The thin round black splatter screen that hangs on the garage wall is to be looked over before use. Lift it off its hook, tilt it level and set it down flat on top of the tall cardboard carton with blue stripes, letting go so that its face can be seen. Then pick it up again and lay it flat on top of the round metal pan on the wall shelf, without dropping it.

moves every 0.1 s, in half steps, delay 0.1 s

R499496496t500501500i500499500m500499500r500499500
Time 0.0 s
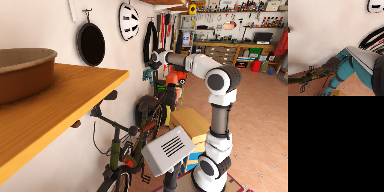C528 R505593484500600500455500589096t515488623i521606624m504606625r487607622e577547384

R503496490502498499500t500512501i500488501m500488500r500488500
R505494483509494496500t500512501i500486501
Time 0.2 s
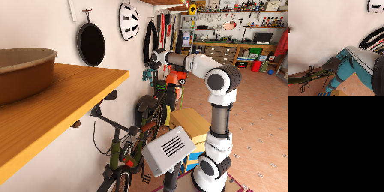C528 R505593484500600500454500589096t515489623i521604625m504605625r487606622e577547384

R506490469516488494500t500514501i500487501m500488500r500489500
R510486453521482489500t500513500i500488500m500488500r500488500
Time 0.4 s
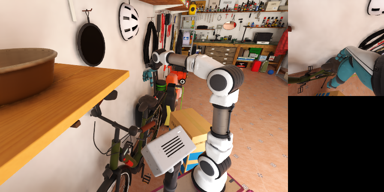C528 R506592482502600504452497588080t515499624i521593625m504595625r487596622e578547382

R514482440528476487500t500512500i500489500m500488500r500488500
R512480429537472485500t500512500i500490500m500488500r500488500
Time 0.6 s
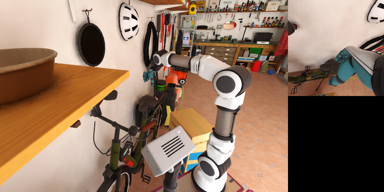C528 R507591477505599513445492583065t515507625i521585626m504588625r488588622e581546376

R510476424542472482500t500503500i500499500m500499500r500494500
R505476427542474480500t501512498i500494499m500497499r500495500
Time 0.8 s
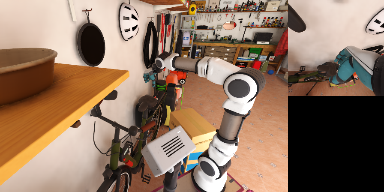C528 R509589470509595529436483575052t515514625i521580626m504581625r488581622e587546368

R500474430542474480500t500502500i500497500m500495500r500496500
R494472436542476480500t500502500m500495500r500497500
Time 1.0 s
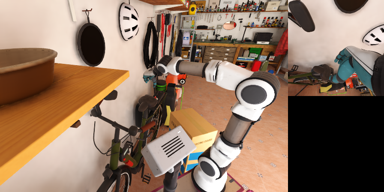C528 R509586463512589545427477565046t516518624i521578625m504581625r488579622e593546359

R483470440542478480500t500500501i500499500m500500501
R471468445543480478500t501513498i500492499m500498499
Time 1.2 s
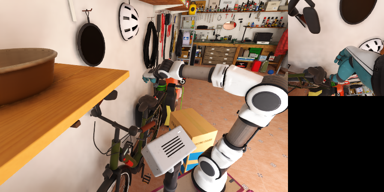C528 R508583457514579560420473554044t515518624i521577626m504577625r488577622e597548352

R460468454542482476500t500499500i500499500m500499500
R448466462542482476500i500502500
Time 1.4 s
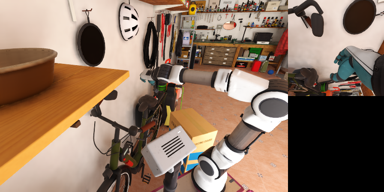C528 R505579452515567573414472543036t516524624i521572625m504577625r488577622e598549347

R432464468542482474500
R422466475543484472500
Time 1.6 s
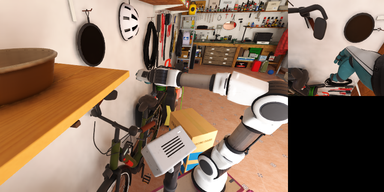C528 R499575449516553583409475533042t515519624i521575625m504577625r488577622e596549344

R413468485543486472500
R404468489543484472500
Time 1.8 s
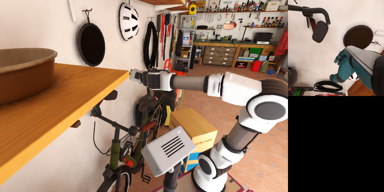C528 R490571447516537591405481524044t515517624i521576625m504577625r488577622e592549345

R396470493541482471500
R396474495541482471500
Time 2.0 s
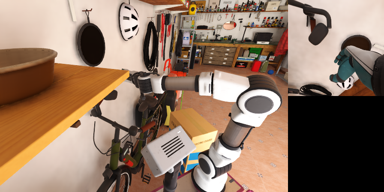C528 R478567447513521597402488516044t515517624i521576625m504577625r488577622e587547351

R395478499541482471500
R392478501542480474500
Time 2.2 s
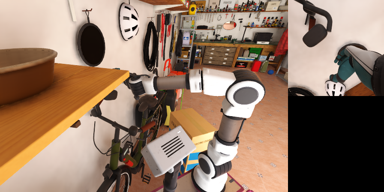C528 R467564447508505600400497508044t515517624i521576625m504577625r488577622e582546361

R396482504542478476500
R400484503543476476500
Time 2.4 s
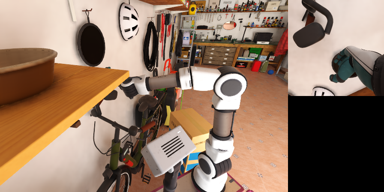C528 R455561447500490599400506501044t515517624i521576625m504577625r488577622e576546374

R403488506543476476500
R412490506541478480500
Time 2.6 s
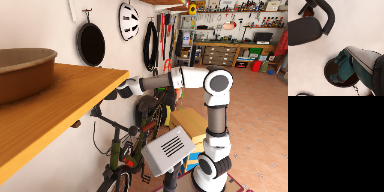C528 R443559448490475596401515494044t515517624i521576625m504577625r488577622e570548385

R424494507536480482500
R438496507531482485500
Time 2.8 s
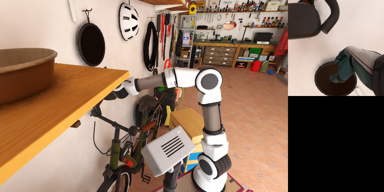C528 R434558448481462591403523489044t515517624i521576625m504577625r488577622e565551392

R458496503523486490500
R472496503516490494500
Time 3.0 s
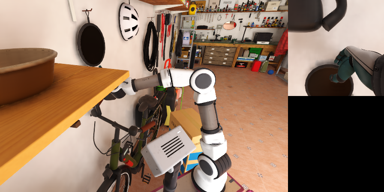C528 R427557449474455585405529486044t515517624i521576625m504577625r488577622e561553397

R485494500
R494498500502498499500
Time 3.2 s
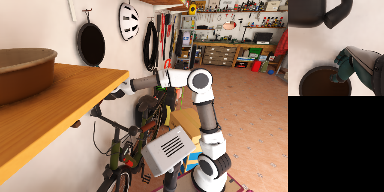C528 R425557449471451582406531485044t515517624i521576625m504577625r488577622e559554400

hold
hold
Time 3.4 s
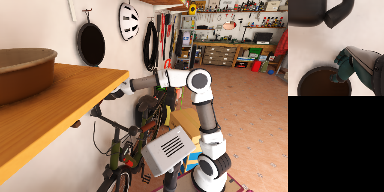C528 R424557449470451582406532485044t515517624i521576625m504577625r488577622e558554400

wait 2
R503496497
R503494495
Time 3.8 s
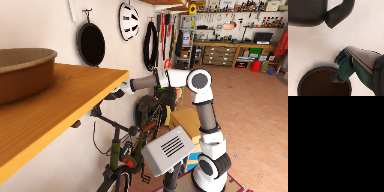C528 R424557449470451582406532485044t515517624i521576625m504577625r488577622e559554400

hold
hold
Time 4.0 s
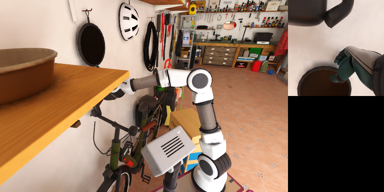C528 R424557449470451582406532485044t515517624i521576625m504577625r488577622e559554400

hold
R495496511
R491494527
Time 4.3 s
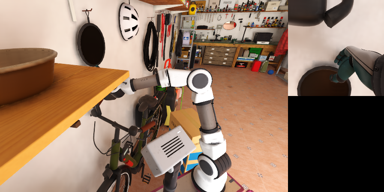C528 R424557449470451582406532485044t515517624i521576625m504577625r488577622e559554400

R493490535
R496484538
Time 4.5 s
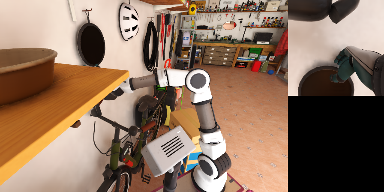C528 R423556453470451582406532485044t515517624i521576625m504577625r488577622e558555402

R504478538
R508476531
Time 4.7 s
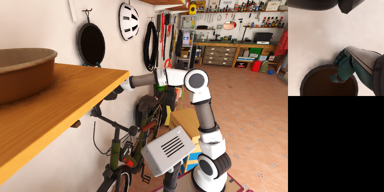C528 R423555458470451582406532485044t515517624i521576625m504577625r488577622e557556404

R511472528
R510476525
